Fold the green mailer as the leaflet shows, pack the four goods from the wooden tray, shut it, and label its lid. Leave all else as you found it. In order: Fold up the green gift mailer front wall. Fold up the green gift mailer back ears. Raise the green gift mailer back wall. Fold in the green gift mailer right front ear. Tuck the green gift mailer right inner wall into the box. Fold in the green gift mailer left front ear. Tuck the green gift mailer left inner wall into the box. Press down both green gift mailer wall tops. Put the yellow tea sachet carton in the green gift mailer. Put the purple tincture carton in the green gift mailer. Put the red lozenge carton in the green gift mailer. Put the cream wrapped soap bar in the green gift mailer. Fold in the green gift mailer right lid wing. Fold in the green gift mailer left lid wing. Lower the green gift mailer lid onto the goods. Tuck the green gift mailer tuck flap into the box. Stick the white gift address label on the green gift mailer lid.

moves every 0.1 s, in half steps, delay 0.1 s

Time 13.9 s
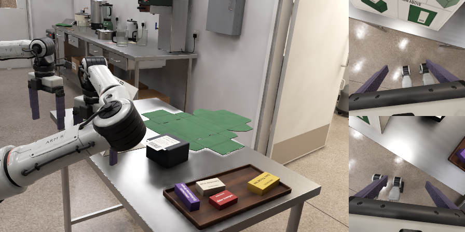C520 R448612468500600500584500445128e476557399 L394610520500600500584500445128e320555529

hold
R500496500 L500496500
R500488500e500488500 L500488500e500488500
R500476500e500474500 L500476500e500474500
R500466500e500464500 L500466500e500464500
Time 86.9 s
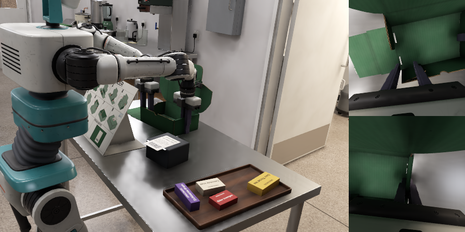C520 R520639588502600504567501426010e504550516 L474634616505600495564493424045e401542626

L498502498
L508484535
L515462575
L498444589500500500500
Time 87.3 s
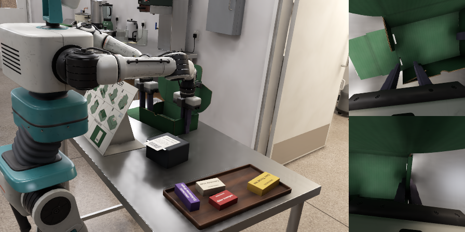C520 R520639588502600504567501426010e504550516 L474633618504600495564493424046e400542626

L475438581502500498500
L460456587507500493500
L451486596511500491500
L447502601513498488500e427492528
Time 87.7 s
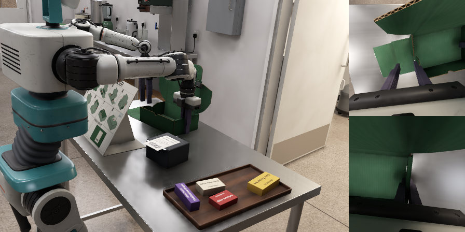C520 R520639588503600504566501425010e504550516 L470620637507600497564493423046e392538630

L447508601515496488500e426492522
L448528592515494490500
L449552580513490494500
L451570564514484498500
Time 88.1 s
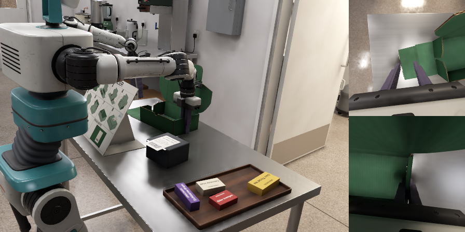C520 R520639588503600504566501425010e504550516 L459621656515599507565495424046e377538635

L459574549512484499500
L477550527506490499500
hold
hold
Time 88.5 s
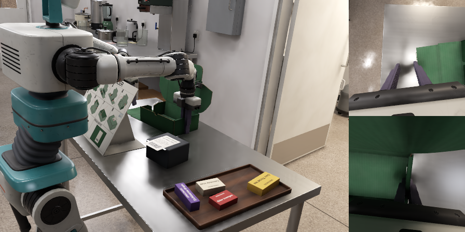C520 R520639588503600504566501425010e504550516 L449636668516597517572500431046e371543637

hold
L502504502500500502500
hold
L498500498
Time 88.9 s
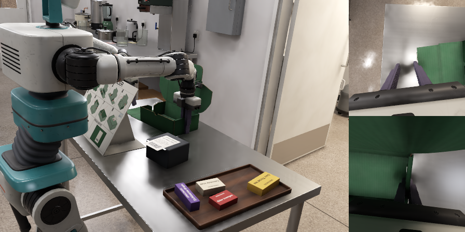C520 R520639588503600504566501425010e504550516 L449636668516597517573500431046e371543637

L487498487502498502500
L484508486504496504500
L495528493504498504500
L506532495
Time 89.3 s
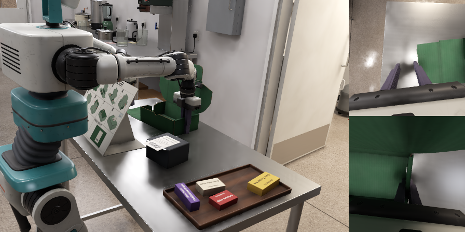C520 R520639588503600504566501425010e504550516 L446635666515597520574502433046e369542637

L507520495
L509508495
L513508490
L515506488
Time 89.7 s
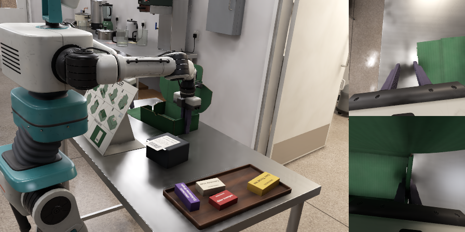C520 R520639588503600504566501425010e504550516 L446639665514597521574504433045e371543637

L513502490
L509496495
L509488495496500498500
L511484493493502493500
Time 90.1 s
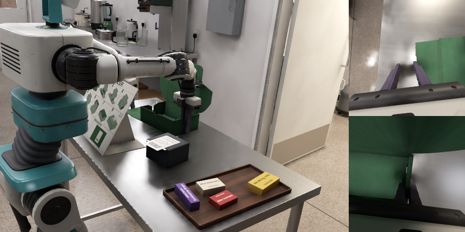C520 R520639588503600504566501425010e504550516 L447638665513597521574505433045e372543637

L513482492487504487500
L513486490482502484500
L513492490482496484500
L513494488482494486500
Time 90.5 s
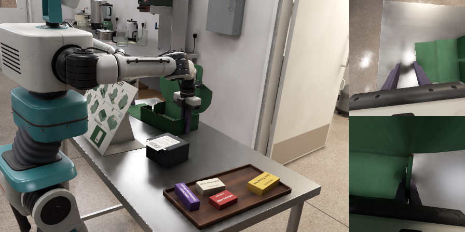C520 R520639588503600504566501425010e504550516 L448635664519597515573496432045e367543637

L513494488482494486500
L513496487482494486500e480504500
L515496486480492486500
L514496484480492486500
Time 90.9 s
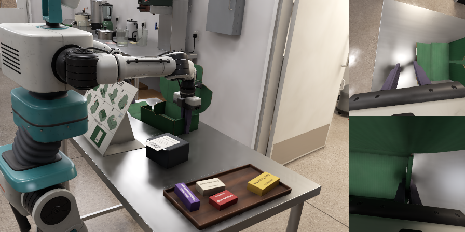C520 R520639588503600504566501425010e504550516 L448633663529596504576479438044e362544638

L514498484480492486500
L516500482479490488500
L520500478479490488500
L521502475479492488500
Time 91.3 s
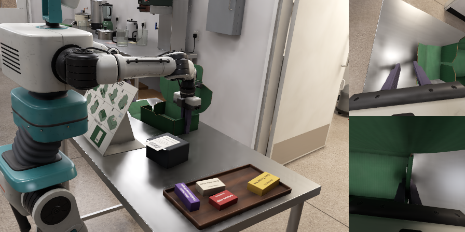C520 R520639588503600504566501425010e504550516 L449631661538592493577464448044e358547638

L520504480481492490500
L523502475481492490500
L536500462479492490500
L541494457483496496500
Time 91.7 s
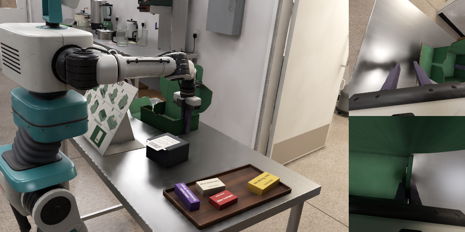C520 R520639588503600504566501425010e504550516 L453631656546587483577451459045e357550638

L542488459492500503500
L544480459495504507500
L544472461495508507500e544480499
L544468461494512505500
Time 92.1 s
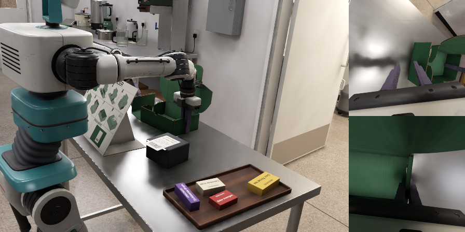C520 R520639588503600504566501425010e504550516 L460629648547585477578448464045e363550638

L546468459494516503500
L548476458494520503500
L548484460496522500500
L544496465498522500500
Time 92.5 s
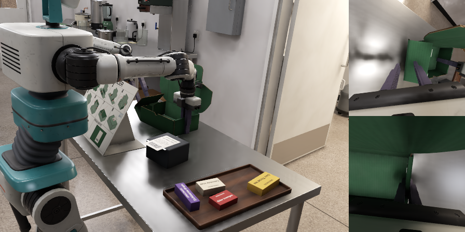C520 R520639588503600504566501425010e504550516 L470621638541586468575449458046e373547636

L541506469500520502500
L535514474504518502500
L530516481510514501500
L526516485513512505500
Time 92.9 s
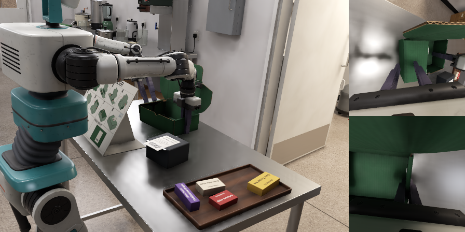C520 R520639588503600504566501425010e504550516 L478620631535586462567449446046e385549633

L525514487513508507500
L519516492517506510500
L511518495522506518500
L506514499520504518500
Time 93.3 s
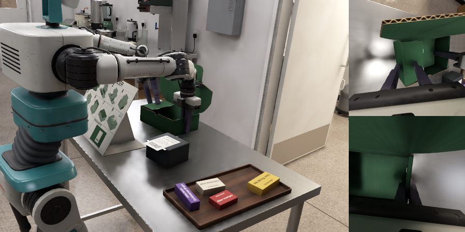C520 R520639588503600504566501425010e504550516 L483622627529591469565458437046e392547630

L504510502e523486489
L504508504502500504500
hold
hold
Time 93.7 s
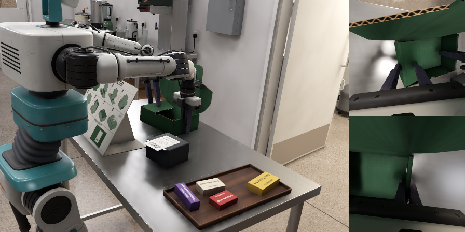C520 R520639588503600504566501425010e504550516 L483623627521595477567469432046e398544628

hold
L502512504509500509500
L501520506518500516500
L501524506523502522500
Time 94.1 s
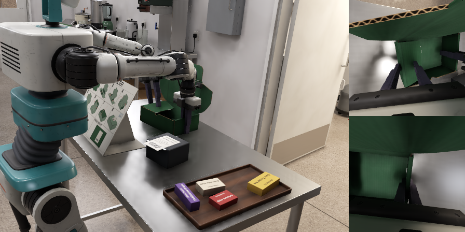C520 R520639588503600504566501425010e504550516 L483624627520596478567471432046e400544626

L501526506525502523500
L502532504522500520500
L502538504516500514500
L500546504507500509500
